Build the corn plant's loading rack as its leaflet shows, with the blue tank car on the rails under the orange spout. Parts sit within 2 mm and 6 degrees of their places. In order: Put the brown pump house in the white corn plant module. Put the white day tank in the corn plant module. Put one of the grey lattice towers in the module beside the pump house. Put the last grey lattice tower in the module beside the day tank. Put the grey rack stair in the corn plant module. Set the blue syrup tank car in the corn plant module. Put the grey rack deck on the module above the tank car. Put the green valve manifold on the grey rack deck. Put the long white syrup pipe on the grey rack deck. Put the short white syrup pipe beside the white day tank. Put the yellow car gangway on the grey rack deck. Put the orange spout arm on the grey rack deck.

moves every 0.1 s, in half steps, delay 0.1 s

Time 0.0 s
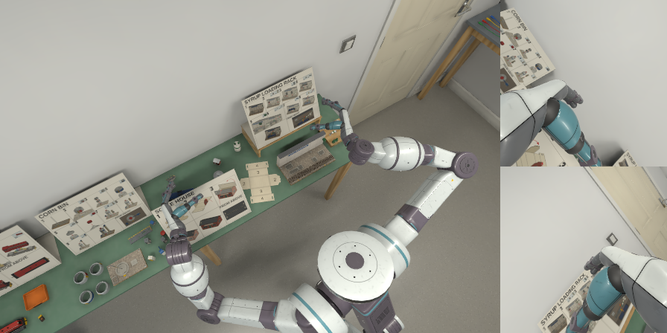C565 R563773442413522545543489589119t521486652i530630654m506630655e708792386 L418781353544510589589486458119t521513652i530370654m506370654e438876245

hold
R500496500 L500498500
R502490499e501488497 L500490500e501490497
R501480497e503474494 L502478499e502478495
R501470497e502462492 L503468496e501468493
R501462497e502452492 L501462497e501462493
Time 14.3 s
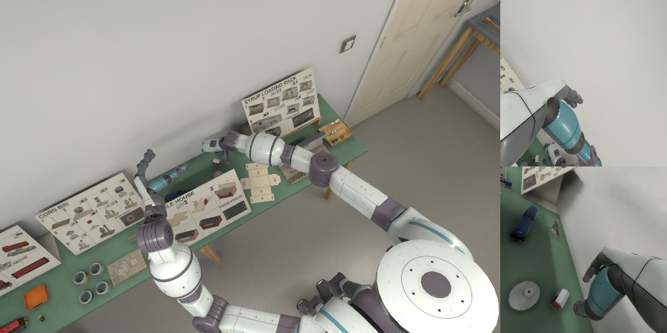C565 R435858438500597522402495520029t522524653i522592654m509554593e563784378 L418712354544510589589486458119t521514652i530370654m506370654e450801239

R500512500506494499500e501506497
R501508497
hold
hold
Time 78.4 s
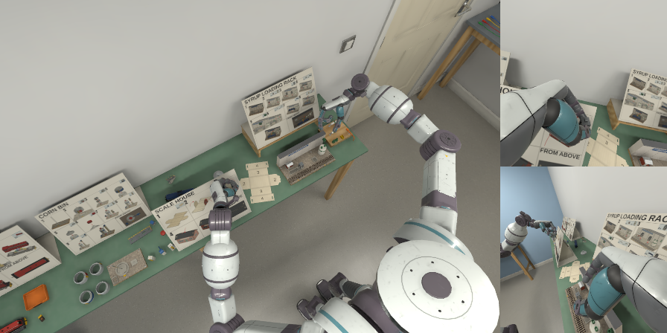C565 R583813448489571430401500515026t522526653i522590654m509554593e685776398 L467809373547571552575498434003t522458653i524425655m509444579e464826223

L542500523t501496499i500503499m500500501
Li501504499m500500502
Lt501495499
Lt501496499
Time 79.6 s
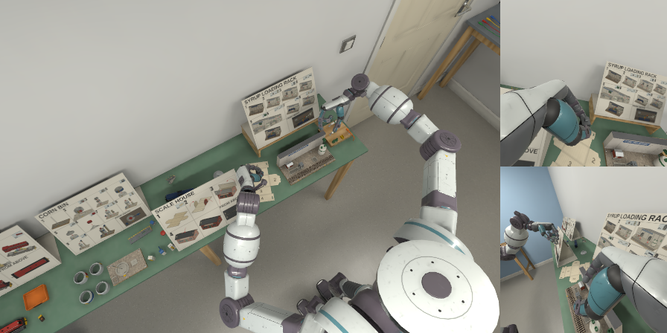C565 R583813448489571430401500515026t522526653i522590654m509554593e685776398 L495809390550571550572498431003t522458653i524425655m509444581e471831244

L601500557500504500500e541512576
L601498557500504500500e543508577
L601502557500504500500e547508575
L602502559500504500500e550506573
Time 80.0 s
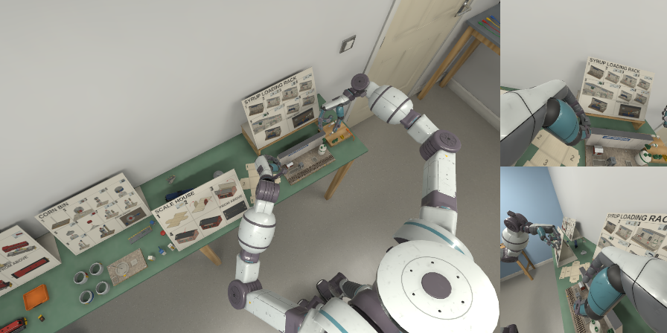C565 R583813448489571430401500515026t522526653i522590654m509554593e685776398 L516809401551571549570498429003t522458653i524425655m509444581e479833260

L602500559502504499500e546498573
L601498557502504499500i501505499e524476569
L600504555500504500500t500494498i501506498e523472567
L598500556501504502500t500493498i501508498m500500499e538480570
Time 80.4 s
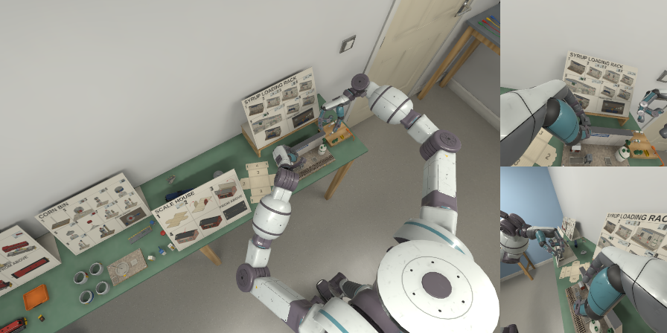C565 R583813448489571430401500515026t522526653i522590654m509554593e685776398 L539809415553571547568498427003t522458653i524425655m509444581e488830278

L601500557500504500500t500492497i501509497m500500498e556490570
L601504557500504500500t501491497i501509497e564494568
L601510557502504499500t502489497i502510497e564496561
L593528555503504501500e562500548
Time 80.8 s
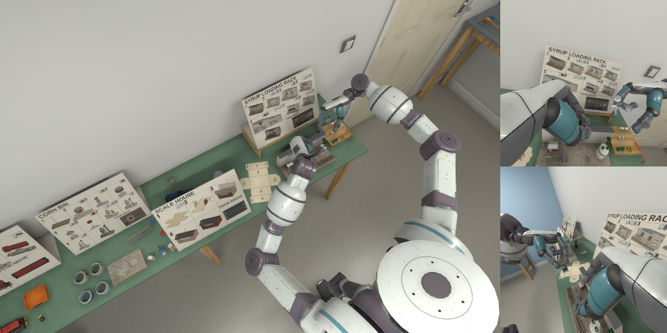C565 R583813448489571430401500515026t522526653i522590654m509554593e685776398 L557810425554571545566498425002t521458653i524426654m509444579e497829289

L570562542500504500500e553516522
L546588530500504500500i501510497e539528497
L520610516502504499500e523540476
L506616508502504499500e515542465
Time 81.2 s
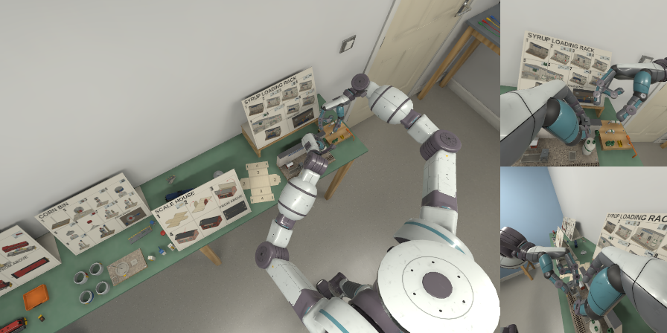C565 R583813448489571430401500515026t522526653i522590654m509554593e685776398 L571823434555571543563498422002t522457653i524426655m509444579e508831296

L497618504502504499500e511540462
L497618504502504499500e512536464
L497614504e512532468
L496604502500502500500
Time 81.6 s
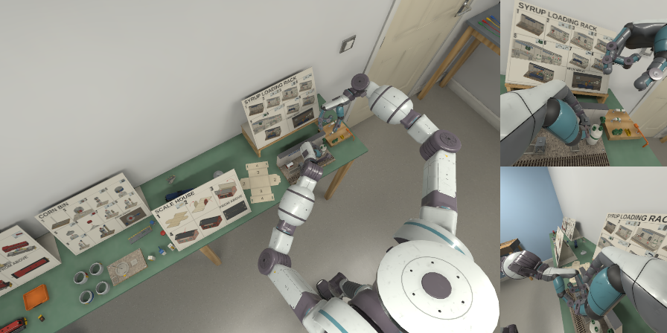C565 R583813448489571430401500515026t522526653i522590654m509554593e685776398 L571847435557570542560498420002t522457653i524426654m509445579e511838289

L496578502500502500500
L498556501500502500500t501492498i501508498
L500528500t501491497i501509497
Lt501494498i501506498
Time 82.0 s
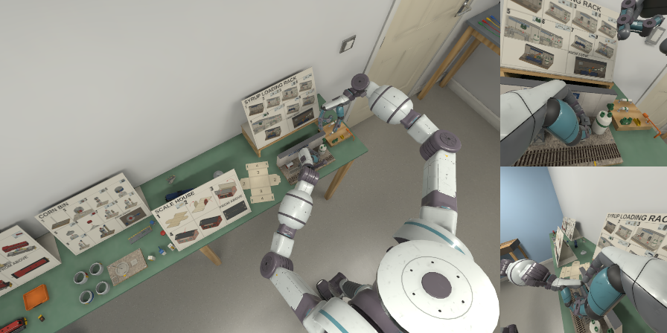C565 R583813448489571430401500515026t522526653i522590654m509554593e685776398 L571862435558571541559498419002t522458653i524425655m509445579e513842286

Lt501497499i501504499
Lm500500501
Lm500500502
Li500504499
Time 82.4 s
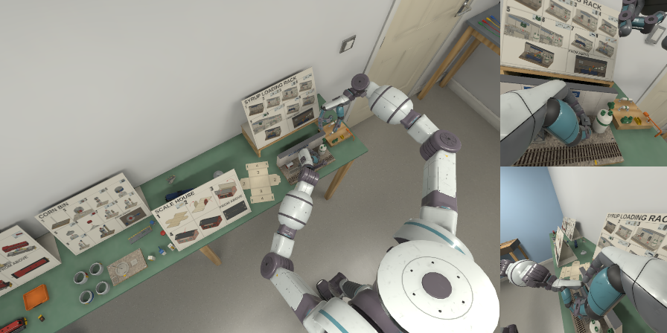C565 R583813448489571430401500515026t522526653i522590654m509554593e685776398 L571862435558571541559498419003t522458653i524425655m509445580e514843285

L500500500
L500504500504502503500
L501508497505502504500
L501512497505502504500
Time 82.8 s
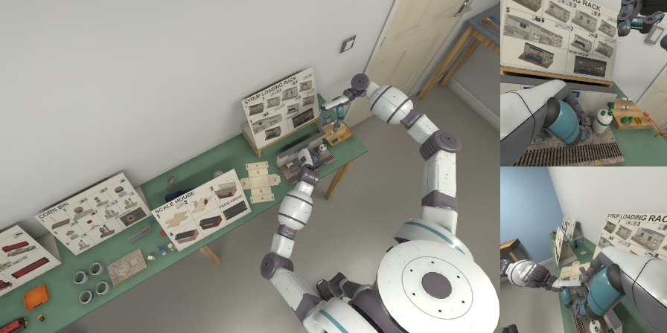C565 R583813448489571430401500515026t522526653i522590654m509554593e685776398 L571863435557571542559501419003t522458653i524425655m509445581e513843284

L502508499504500503500
L500506500
hold
hold
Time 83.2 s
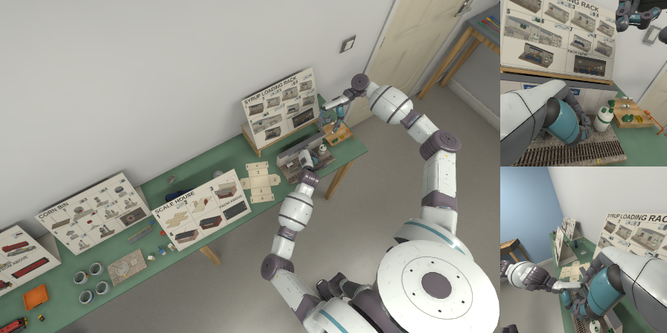C565 R583813448489571430401500515026t522526653i522590654m509554593e685776398 L571864435556571543559503419003t522458653i524425655m509445581e514844284

hold
L500500500501502502500
L500502500503504501500
L500504500503502501500
L500504500
